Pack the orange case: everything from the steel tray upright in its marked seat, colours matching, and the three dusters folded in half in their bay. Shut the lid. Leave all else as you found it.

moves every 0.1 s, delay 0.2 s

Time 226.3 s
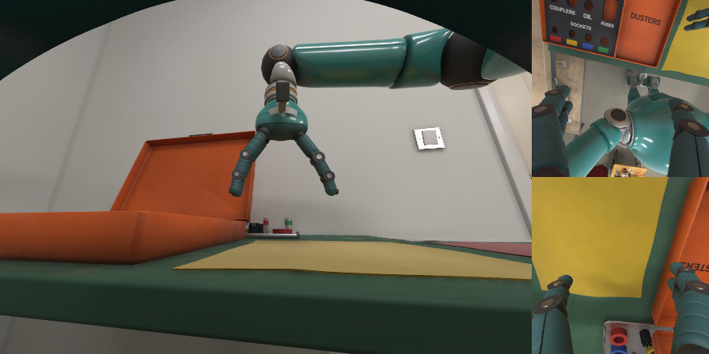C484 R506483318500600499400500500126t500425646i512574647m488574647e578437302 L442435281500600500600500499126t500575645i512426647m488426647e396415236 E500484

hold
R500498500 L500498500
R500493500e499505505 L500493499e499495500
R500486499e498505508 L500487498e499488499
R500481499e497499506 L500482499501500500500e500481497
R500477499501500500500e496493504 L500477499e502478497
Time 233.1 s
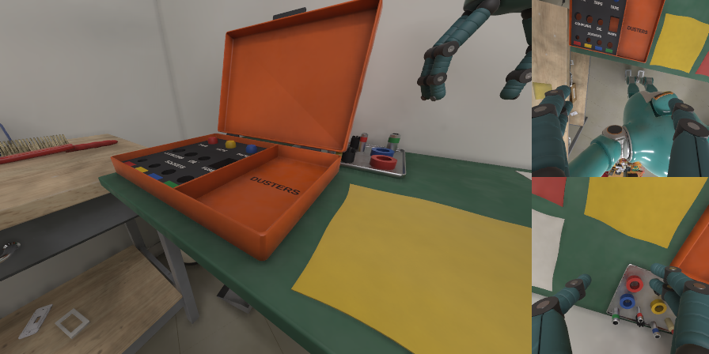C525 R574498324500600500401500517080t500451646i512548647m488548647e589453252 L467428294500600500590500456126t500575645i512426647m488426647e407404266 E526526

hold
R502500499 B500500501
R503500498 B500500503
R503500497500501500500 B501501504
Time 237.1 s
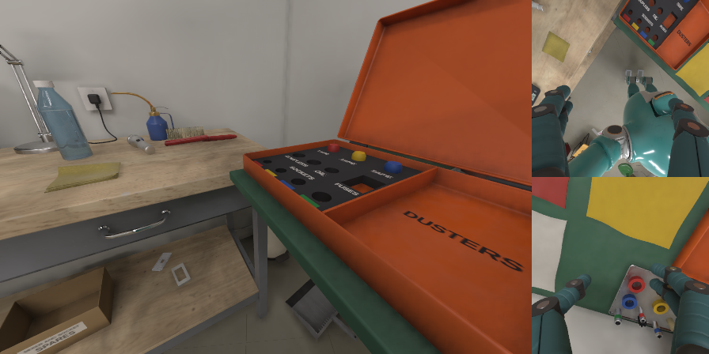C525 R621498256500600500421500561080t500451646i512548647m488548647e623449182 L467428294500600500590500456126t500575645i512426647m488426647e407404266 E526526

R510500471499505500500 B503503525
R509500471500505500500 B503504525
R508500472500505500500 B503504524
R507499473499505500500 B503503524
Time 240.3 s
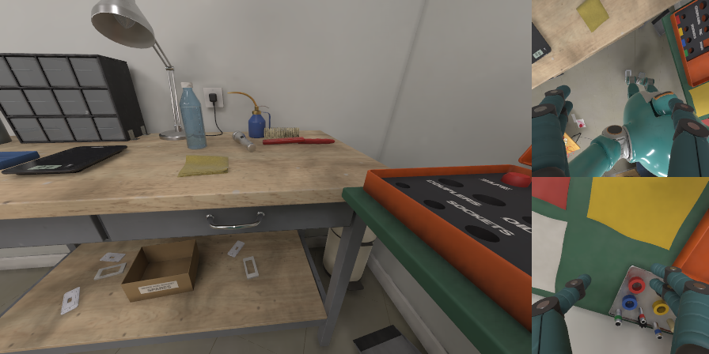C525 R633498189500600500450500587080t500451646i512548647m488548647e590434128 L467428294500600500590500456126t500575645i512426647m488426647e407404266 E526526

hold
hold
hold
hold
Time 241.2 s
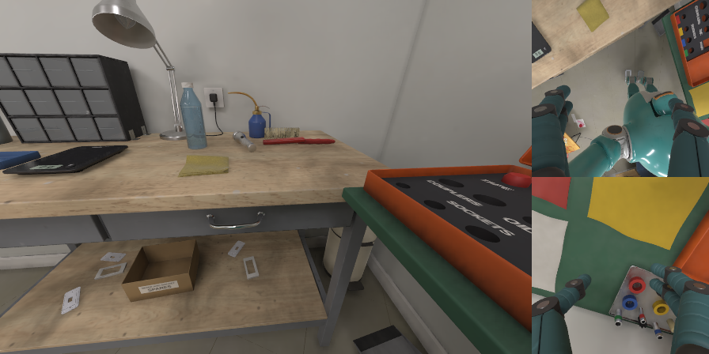C525 R633498189500600500449500586080t500451646i512548647m488548647e590434128 L467428294500600500590500456126t500575645i512426647m488426647e407404266 E526526

R512506508500488500500
R515508510500486500500
R516509511500485500500
R517509511500484500500
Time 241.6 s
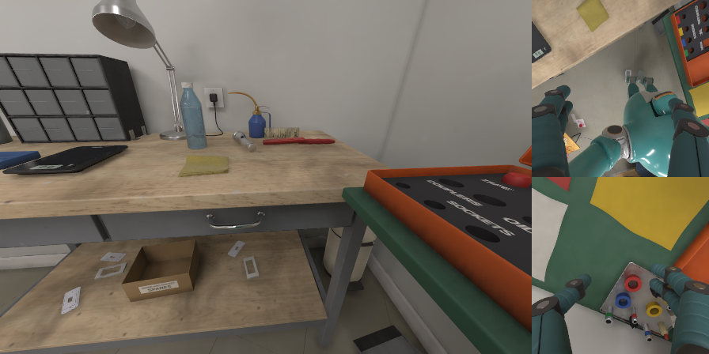C525 R637500192500600500437500578080t500451646i512548647m488548647e594435130 L467428294500600500590500456126t500575645i512426647m488426647e407404266 E526526

R517509511500484500500
R517509512500484500500
R517509512500483500500
R517509511500483500500
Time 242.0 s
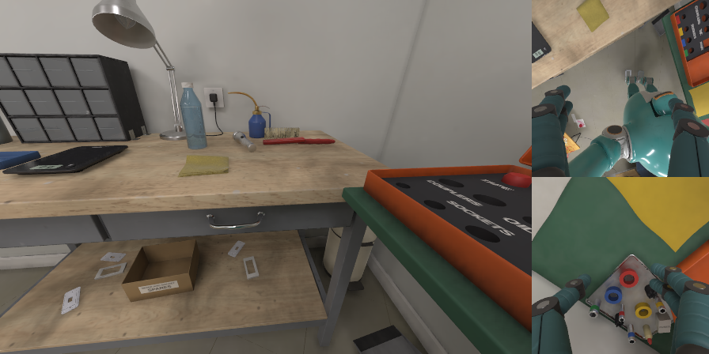C525 R645504197499600500421500561080t500451646i512548647m488548647e601437136 L467428294500600500590500456126t500575645i512426647m488426647e407404266 E526526

R517509510500484499500
R516508510500485499500
R513507509500488500500
R510505508500490500500
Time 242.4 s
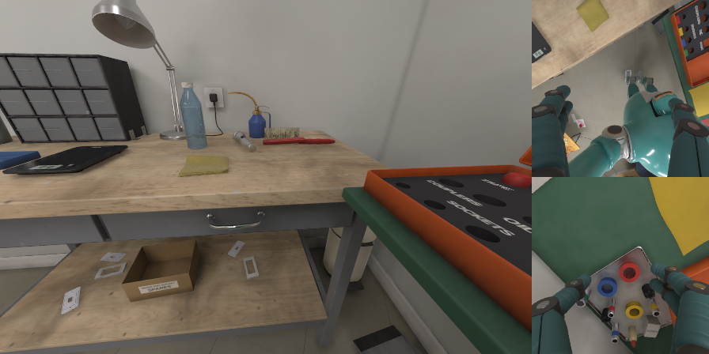C525 R652508201500600500408500539080t500451646i512548647m488548647e607439142 L467428294500600500590500456126t500575645i512426647m488426647e407404266 E526526

R507504505500493500500
R505502503500495500500
hold
hold
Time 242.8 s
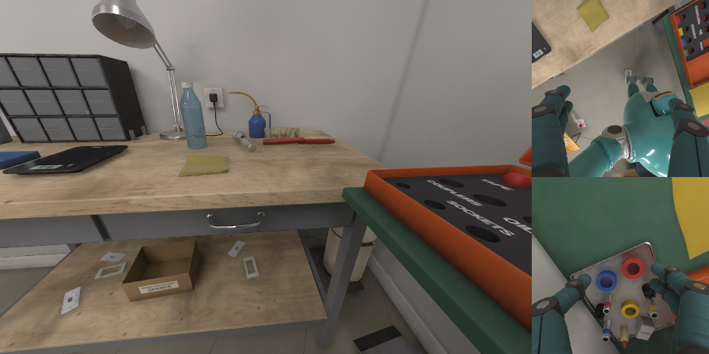C525 R656510204500600499404500526080t500451646i512548647m488548647e610441146 L467428294500600500590500456126t500575645i512426647m488426647e406404266 E526526

R500500500
hold
E499500
E485500
E459499
E425497
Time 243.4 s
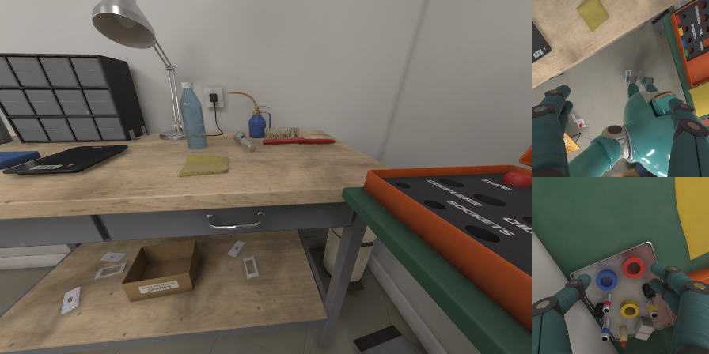C525 R657510205500600500403500525080t500451646i512548647m488548647e611441147 L467428294500600500590500457126t500575645i512426647m488426647e407404266 E526526

E394495
E369494
E355494
E352494
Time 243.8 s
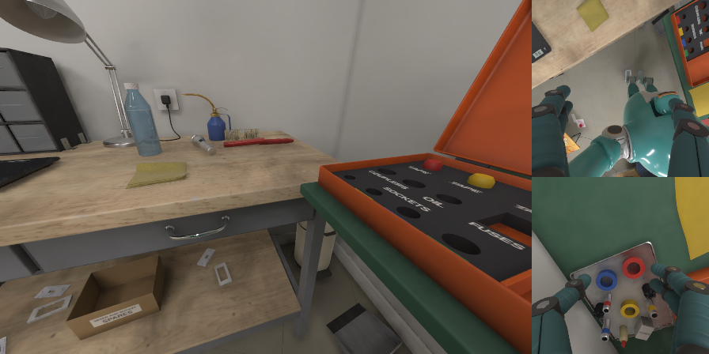C525 R658511236500600500400500506080t500451646i512548647m488548647e624441170 L455428286500600500597500475126t500575645i512426647m488426647e401404247 E514525

E361494
E381495
E411496
E447498
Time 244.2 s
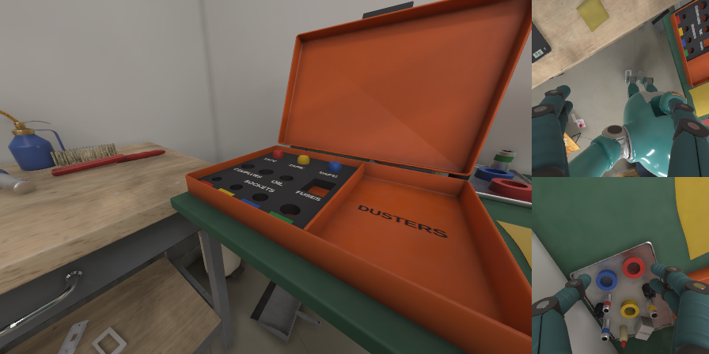C523 R617511334500600500419500441080t500451646i512548647m488548647e633442262 L428429244500600500591500542126t500575645i512426647m488426647e411405180 E475524

hold
hold
hold
hold
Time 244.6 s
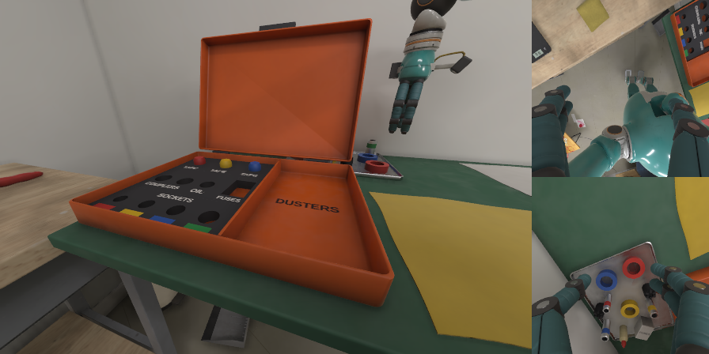C522 R581512364500600500440500420080t500451646i512548647m488548647e617442300 L426429223500600500575500567126t500575645i512426647m488426647e429405156 E458523

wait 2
R498502500500501500500t500505500i500497500m500497500
R497505499500503500500i500496500m500496500
R494509498500505500500i500496500m500496500
R491512498501507500500i500496500m500496500
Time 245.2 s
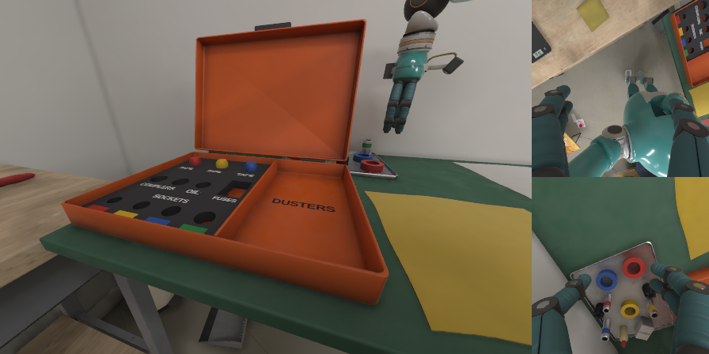C522 R578512366500600500441500419079t500452646i512548647m488548647e615442302 L426429221500600500573500568126t500575645i512426647m488426647e430405155 E457523

R488516498501509500500t500501500
R486519497500511501500t500513498i500489499m500489499
R486522497500512501500t500504499i500497499m500497499
R488523497500511500500t500498500i500501500m500501500
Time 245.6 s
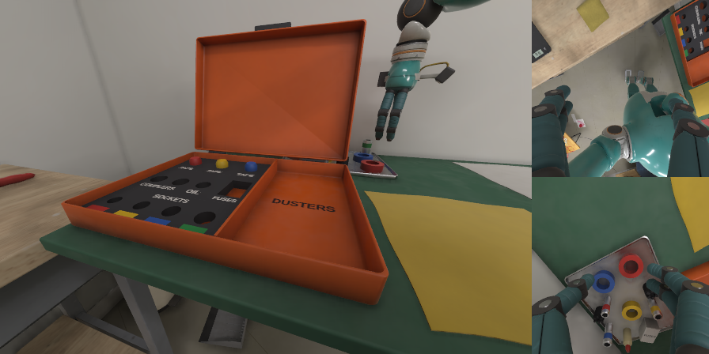C522 R575517365500600500433500426070t500456646i512543647m488543647e615443303 L426429221500600500573500568126t500575645i512426647m488426647e430405155 E457523

R492524498500507500500
R496524499
R499521500
R500517500i500501500m500501500
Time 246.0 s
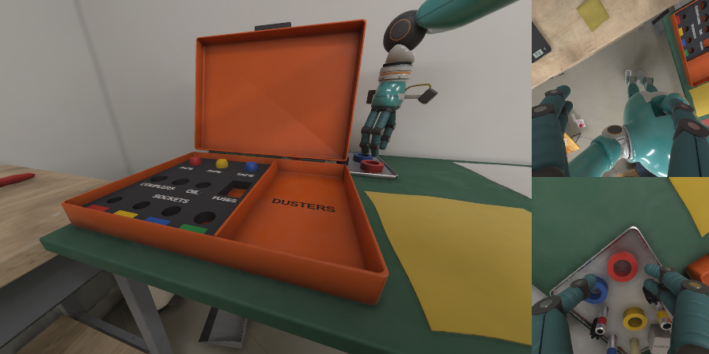C522 R570527363500600500423500437065t500459646i512540647m488540647e612445307 L426429221500600500573500568126t500575645i512426647m488426647e430405155 E457523

R500511500
R500507500
R500504500
hold
